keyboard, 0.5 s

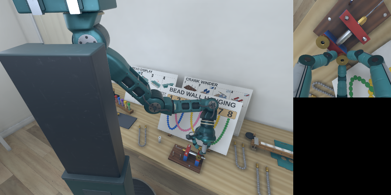R 264 655 489, 0 100 0, 23 0 97, 24, tips 0 -20 153, 17 10 153, -18 11 153. Base. Camera 738, -2 56 83, 100 3 0

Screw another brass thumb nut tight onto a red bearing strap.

> a1 q59 z2 thumb 0 2 0 index 0 0 1 middle 2 -1 0
